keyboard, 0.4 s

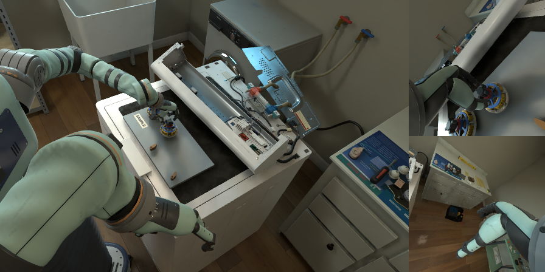R 3 440 160, 0 100 0, 100 0 -9, 81, tips 13 -10 103, 18 89 104, 3 90 105. L -42 878 779, -1 100 -2, -85 -2 -52, 23, tips 13 -15 104, 13 -64 105, 5 -36 62. Base. Camera 969, 9 77 63, 99 -11 0

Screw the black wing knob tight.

L> d1 r1 q45 x1
